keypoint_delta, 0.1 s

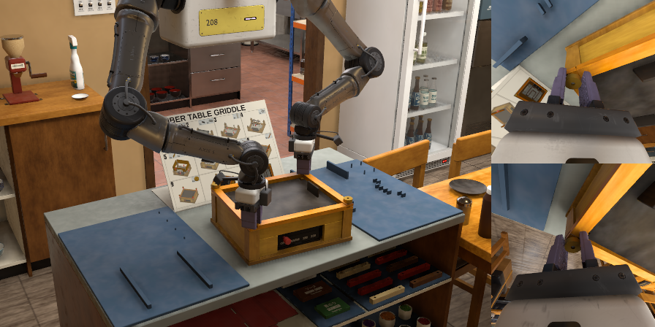R 15 718 1345, 0 100 0, 39 0 92, 23. L 180 718 1688, 1 100 0, -22 0 -98, 25. Base. Camera 846, 0 38 92, 100 0 0

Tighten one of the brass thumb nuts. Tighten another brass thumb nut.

R499501499501500528498500473 L500500501496500528502500473 B500500500
